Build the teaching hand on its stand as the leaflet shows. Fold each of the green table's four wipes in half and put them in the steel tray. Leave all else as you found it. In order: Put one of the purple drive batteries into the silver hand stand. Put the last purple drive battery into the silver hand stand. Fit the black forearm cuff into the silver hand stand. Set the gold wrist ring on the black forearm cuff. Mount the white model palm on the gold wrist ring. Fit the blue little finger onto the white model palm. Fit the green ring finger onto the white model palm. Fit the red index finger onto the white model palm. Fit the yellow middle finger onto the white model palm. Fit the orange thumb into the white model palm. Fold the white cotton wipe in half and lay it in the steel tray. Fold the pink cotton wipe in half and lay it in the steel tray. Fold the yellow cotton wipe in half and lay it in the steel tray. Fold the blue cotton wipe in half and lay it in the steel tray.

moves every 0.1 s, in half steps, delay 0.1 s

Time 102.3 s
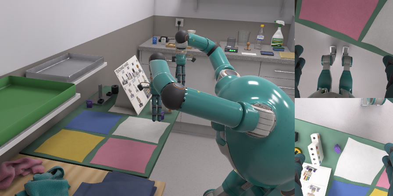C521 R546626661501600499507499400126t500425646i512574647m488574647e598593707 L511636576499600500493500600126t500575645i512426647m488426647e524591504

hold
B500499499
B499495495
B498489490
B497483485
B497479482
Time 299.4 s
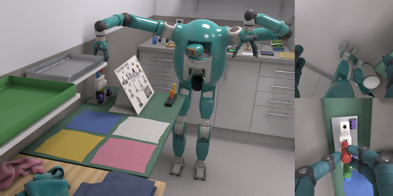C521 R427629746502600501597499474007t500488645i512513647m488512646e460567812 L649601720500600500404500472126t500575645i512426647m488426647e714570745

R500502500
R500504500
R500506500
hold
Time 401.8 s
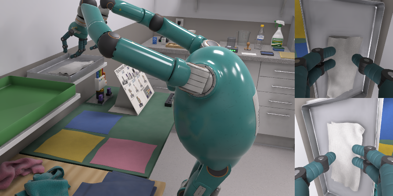C521 R427579646458590512586544475026t500478645i512521647m488521647e511552676 L412577602458590512413457525026t500522646i512479647m488479646e467555533

R514500497 L515500495
R530500491498500499500 L530502491
R550502482 L549502484499500497500
R565506478499500497500 L565506478
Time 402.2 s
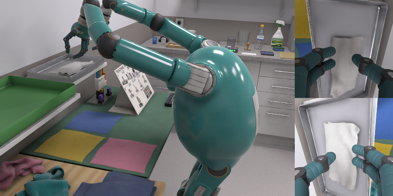C521 R433579644458590512587543475026t500478645i512521647m488521647e513552680 L418578600459590512413457525026t500522646i512479647m488479646e467555529

R575510473499500494500 L576512471499500494500
R580516466 L581518467
R576520464499498494500 L576522464499500494500
R572522463497498493500 L573524462497500493500
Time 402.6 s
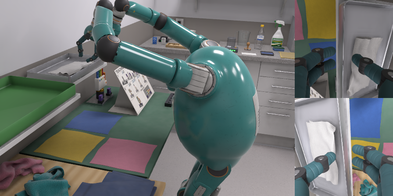C521 R450582637461591511588541475026t500478645i512521647m488521647e517552686 L435581593461591511412459525026t500522646i512479647m488479646e467556518

R564524461496500492500 L564526461498500492500
R555528460497500491500 L555530460498500492500
R547536457498500489500 L549538458498500489500
R545544453496500488500 L546544456497500486500
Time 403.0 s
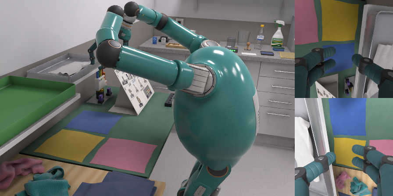C521 R463589629467594509590535474026t500478645i512521647m488521647e517553687 L448588584466594510410465526026t500522646i512479647m488479646e469558508

R541554453496500488500 L541554453495500485500
R537562450496500488500 L539562451494500487500
R536572449497500486500 L537570450496500488500
R533576450497500486500 L535572451497500486500
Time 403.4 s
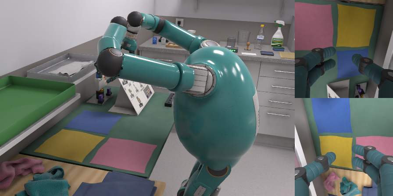C521 R472602618476597507593526473026t500478645i512521647m488521647e512558683 L457601574475597507407474527026t500522646i512479647m488479646e472564497

R531578453496500488500 L532576452497500486500
R527578455496500488500e478534479 L530578455497500486500
R522576459496500488500 L525576462496500488500
R520576463496498488500 L521574464496500488500
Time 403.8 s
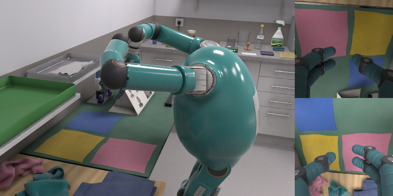C521 R478619608485599505595516472026t500478645i512521647m488521647e507566677 L464618564484599505405484527026t500522646i512479647m488479646e476570487

R518578469495498489500 L520576465496500488500e516522472
R517578470497500491500 L519576467497498491500e516520472
R516580472497498491500 L519578472498498492500
R513580473497498491500 L518580473498498492500
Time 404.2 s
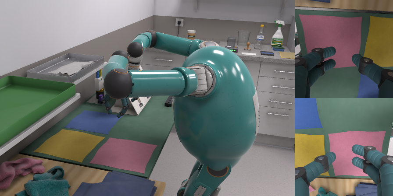C521 R482636601492600502596508473026t500478645i512521647m488521647e503577673 L468635557492600502404492527026t500522646i512479647m488479646e479576481

R512582474498500492500 L515582474497500491500
R509584475498500492500 L514582475497500491500
R506578480497498493500 L510576481498498492500
R504566486497498493500 L507566486500498493500
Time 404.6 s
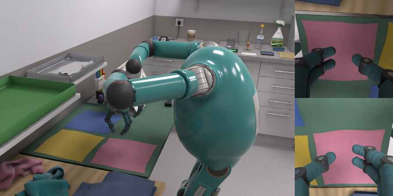C521 R485654596499600500596501474026t500478645i512521647m488521647e501588669 L471653551499600500403499526026t500522646i512479647m488479646e481583478

R504550491 L505552489499500494500
R502534494498500496500 L503536492
R499518497 L501518496
hold
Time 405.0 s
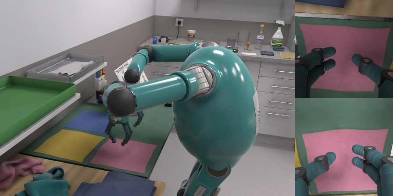C521 R485662594502600499597498474026t500478645i512521647m488521647e501593667 L472661550501600500403501526026t500522646i512479647m488479646e481587477

hold
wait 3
R500498500
hold
hold
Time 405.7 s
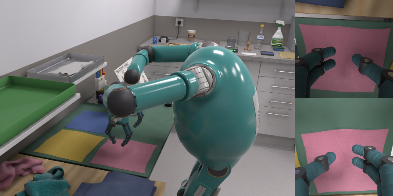C521 R485662594502600499597498474026t500478645i512521647m488521647e501593667 L472661550501600500403501526026t500522646i512479647m488479646e481587477

hold
R500510500 L500510500
R501522498 L500520500
R501534498 L499534497499500497500e497512505
R499546497 L498544496
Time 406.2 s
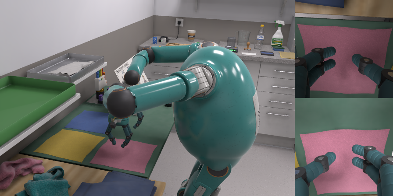C521 R485665594502600499597498474026t500478645i512521647m488521647e501596667 L472664550502600500403502526026t500522646i512479647m488479646e481589478

R499556497 L498554496
R499562497 L498560496
R502558497501502498500 L498556496
R501550498 L498548499
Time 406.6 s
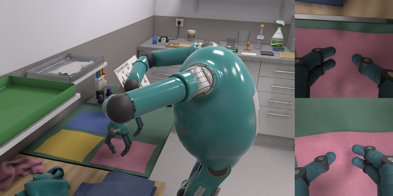C521 R485677593502600499596498474026t500478645i512521647m488521647e502603664 L471676549503600499404503526026t500522646i512479647m488479646e480596479

R501538498 L499538497
R501526498 L501526498
R500512500 L500512500
hold
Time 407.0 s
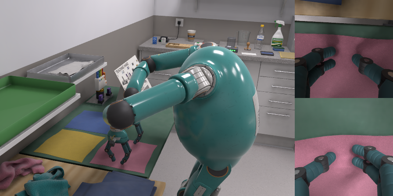C521 R486684593503600499596497473026t500478645i512521647m488521647e503607663 L471684548502600499404503526026t500522646i512479647m488479646e481599480

hold
hold
R500502500 L500502500
R500504500 L500504500
R500506500 L500504500
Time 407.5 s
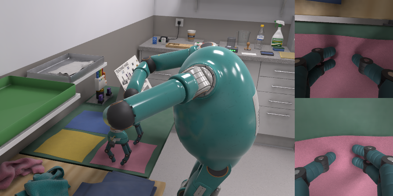C521 R485685593503600499596497473026t500478645i512521647m488521647e503607663 L471684548502600499404502526026t500522646i512479647m488479646e481600480

R500506500 L500504500
R500506500 L500506500
R500506500 L500506500
R500506500 L500506500
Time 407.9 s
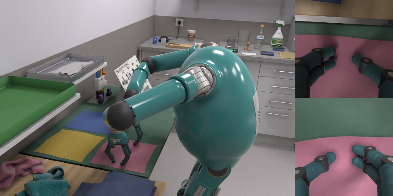C521 R485686593503600499596497473026t500478645i512521647m488521647e503608663 L471685548502600499404502526026t500522645i512479647m488479646e481600480

L501508498
Ri500499500 L501506498
R500506500 L501506498499500497500
hold
Lt500502501
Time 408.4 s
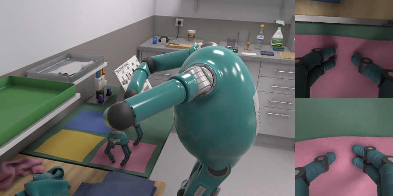C521 R485686593503600499596497473026t500478645i512521647m488521647e503608663 L470685548502600499404502526026t500521645i512479647m488479646e481600480

Rt500503499i500497499m500497499 L503504499t500498499i500503499m500502499
R500504500t500512496i500490497m500491497 Lt500488496i500510497m500509497
Rt500520493i500484495m500485495 Lt500479492i500516495m500516495
Rt500520492i500483494m500485495 Lt500477490i500517494m500517494
R500502500t500491504i500505502m500506503 L500502500t500488495i500511496m500511497
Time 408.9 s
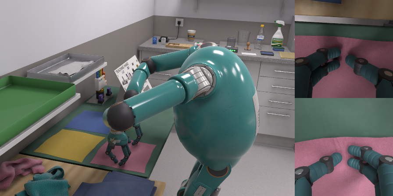C521 R485686593503600499596497473000t500495639i512508642m488508642e503608663 L471686548503600499404503526000t500503638i512493642m488492642e481601480

R500502500 Lt500517508i500488505m500489505
R500500500i500511504 L500500500i500487505
Rt500491503i500507502m500508502 Lt500515506
Rt500493502i500505502m500506502 Lt500510503i500492502m500493502
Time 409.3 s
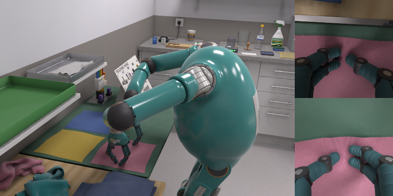C521 R485686593502600499596497473016t500484644i512517646m488516646e503608663 L471686548503600499404503526012t500513644i512485646m488484646e481600480

Rt500493502i500505502m500506501 Lt500510502i500494501m500495501
Rt500492502 Lt500510503i500494502m500495501
Rt500495502i500503501m500504501 Li500496502m500497501
Rt500495502m500502501 Lt500509503
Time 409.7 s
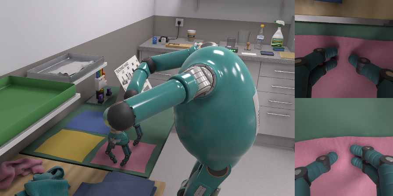C521 R485686593502600499596498473022t500481645i512518646m488520647e503608663 L471685548503600499404503526019t500517644i512482647m488481647e481600480

Rt500502500i500499500m500498500 Lt500509503
Rt500507497i500494498m500494498 Lt500509503
Rt500510496i500492497m500491497 Lt500510503
R500506500t500508497i500494498m500493498
Rt500506498i500494498m500494498 Lt500506502i500499500m500501500
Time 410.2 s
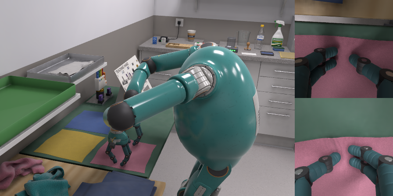C521 R486686593503600499596497473008t500489642i512513644m488514645e503608663 L471685548503600499404503526019t500517644i512482647m488480647e481600480

R497504501t500510496i500490497m500491497 Lt500495499i500506498m500507498
Rt500508497i500491498m500492498 Lt500486495i500513496m500513496
Rt500503499i500495499m500496499 Lt500481492i500517494m500516494
R499504502t500498502i500497500m500501501 Lt500486494i500512496
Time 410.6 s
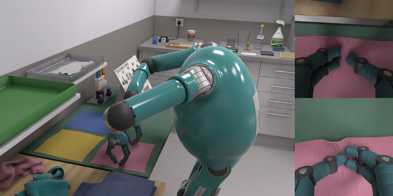C521 R486687593503600499596497473000t500495640i512509644m488506643e503608663 L471686548503600499404503526000t500505640i512493643m488492643e481601480

R499506502t500496503i500499501m500503502 L500502500t500512505i500491503m500492503
Rt500495503i500500501m500504502 L500504500i500489504
R500500500i500501502m500503502 L500500500
Ri500500501 Lt500509504i500492503m500494503
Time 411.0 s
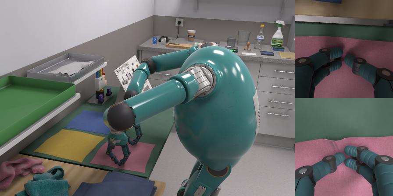C521 R486686593503600499596497473000t500492643i512509644m488509644e503608663 L471686548503600499404503526007t500511643i512488645m488487645e481601480

Rt500498501 Lt500509503i500493502m500495502
Rt500499501m500501501 Lt500509503i500494502
Lt500509503i500494502m500495501
L498502499t500509503
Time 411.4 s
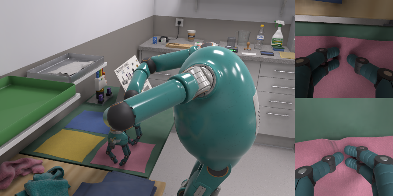C521 R486686593502600499596497473001t500491643i512509645m488509645e503608663 L471685548503600499404503526013t500514644i512485646m488484646e481600480

R500498500t500498501i500502501m500502501 L498500499i500496502m500497501
R500494500t500492502i500507502m500507502 L498496499t500512503i500493502m500495501
R500492500t500490502i500509502m500509502 L500494500t500512503i500493501m500498500
R501490498i500508501m500507501 L503492499t500513501i500494499m500496499
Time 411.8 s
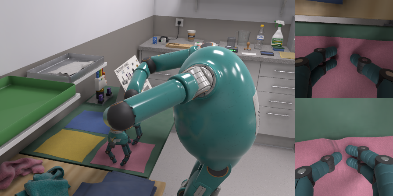C521 R486685593503600499596497473012t500485645i512514646m488514647e503607663 L471685548503600499404503526028t500524647i512478648m488480647e481600479

R503492499t500492500i500508500m500508500 L504492498t500506499i500498498
R503494499t500495500m500505500 L505496496t500500499i500498499m500496500
R504496498t500492500i500508500m500508500 L507498497t500499499i500497500m500495500
R506500499t500495500i500505500m500505500 L507500500t500502499i500494500m500492500
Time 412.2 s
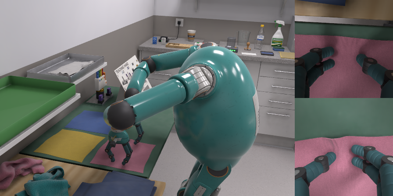C521 R486684593503600499596497473028t500477645i512522646m488522647e503607663 L472683548503600499404503526036t500529646i512475647m488476647e481599479

R506502499t500491500i500509500m500509500 L506502499t500503499i500494500
R506502499 L506504499
hold
R503502499 L503500499t500501500
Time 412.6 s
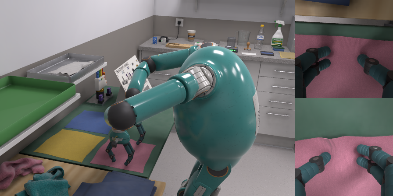C521 R487684592502600499596497473045t500468645i512530646m488530647e503607663 L473684547503600499404503526045t500532645i512470647m488470647e481599478

hold
hold
hold
R498502499 L497502501
R497506501 L496506502
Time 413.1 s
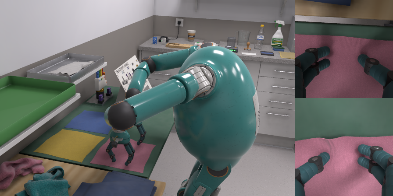C521 R487684592503600499596497473046t500468645i512531646m488531647e503607663 L473684547503600499404503526046t500532645i512469647m488469647e481599478

R499508502 L496508502
R500508500 L500508500
R500506500 L500506500
R500506500 L500506500
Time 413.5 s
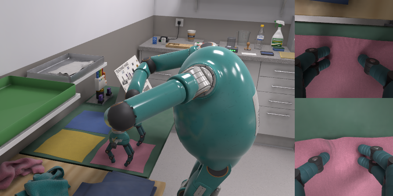C521 R487686592503600499596497473046t500468645i512531646m488531647e503608663 L473685548503600499404503526046t500532645i512469647m488469647e481600479

R500508500 L500508500
R500510500
L503508499
R500508500
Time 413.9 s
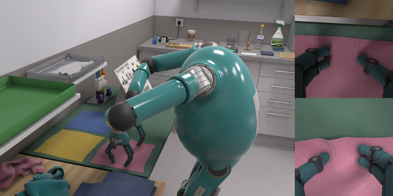C521 R487686592502600499596497473046t500468645i512531646m488531646e503608663 L473685548502600499403502526045t500531645i512469647m488469647e481600479

R500506500
Rt500501501i500499501m500499500 L501506498t500500501i500502500m500502500
Rt500507499i500495499m500495499 Lt500495499i500505499m500504499
Rt500518495i500486497m500486497 Lt500486497i500511498m500511498
R500504500t500529490i500478494m500478494 Lt500478494i500517496m500517496
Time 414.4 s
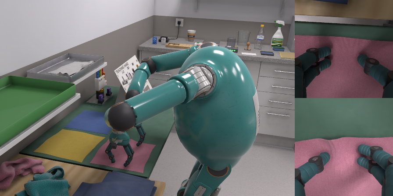C521 R487686592502600499596498473037t500472644i512527645m488526645e503608663 L472685548502600499404502526038t500529644i512474646m488474646e481600479

Ri500481495 Lt500479494i500514496
R500502500t500512497i500488498m500489498 Lt500484495i500512497m500512497
R500502500t500480508i500513505m500514505 L502502501t500495500i500505500m500505500
Rt500476509m500517505 L500504500t500518506i500486504m500487504
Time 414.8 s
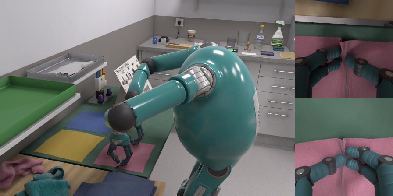C521 R487687592503600499596497473005t500490640i512512643m488512643e503608663 L473686548503600499404503526001t500508639i512489642m488489642e481601479

R500500500t500481506i500514504m500515504 L498500499
Rt500489502i500512502m500511502 L501498498i500484503m500486503
Rt500492502i500510502 Lt500513503i500489502m500490502
Rt500492502m500507502 Lt500511503i500492502m500493501
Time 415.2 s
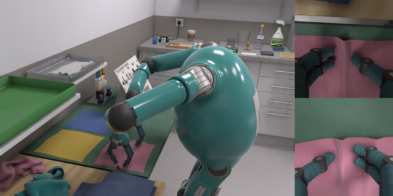C521 R487686592502600499596498473033t500475645i512524646m488525646e503608663 L473686547503600499404503526030t500522643i512474646m488475646e481601479

Ri500508501m500506501 Lt500511503m500494501
Rt500493502i500507501 Lt500511503
Rm500504501 Lt500511503m500500501
Lt500511503m500503500
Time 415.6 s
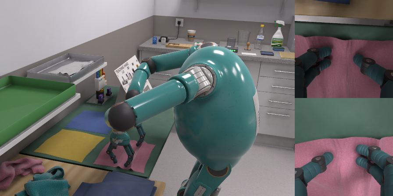C521 R487686592502600499596498473038t500473645i512529647m488528647e503608663 L473685547503600499404503526037t500525645i512471647m488470647e481600479

Rt500494501i500503501m500502501 Li500499500
Ri500502501m500501501 Lt500512503m500503499
Li500501500
Ri500501501m500501500 Li500502500
R496508502501500503500m500501500 L493508500501500503500t500512502i500503499
Ri500501501m500501500 Lt500513502
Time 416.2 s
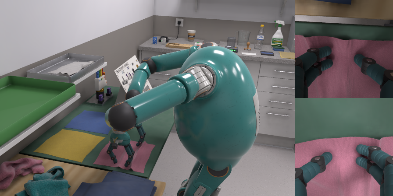C521 R487686592502600499596498473040t500471646i512528647m488528647e503608663 L473685547502600499404502526035t500525645i512472647m488474647e482600479

Ri500500501m500499500 L493506500
R496508502502500501500t500498501 L493506500500500500500i500501500
Ri500499501 Lt500513502
Ri500498500 Lt500499500i500503499m500503499
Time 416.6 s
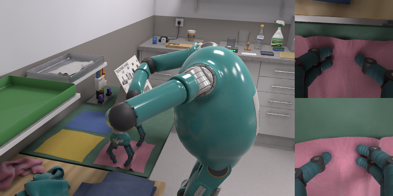C521 R487686592502600500596498473040t500471646i512529647m488528647e503608663 L473685547501600500404501526037t500527645i512474646m488474647e482600478

Rt500499500m500498500 L494508501t500486496i500510497m500511497
R496510502i500497500 Lt500476491i500518494m500518494
Lt500475490i500518494m500518494
Rt500499500i500496500 Lt500486495i500511497m500511497
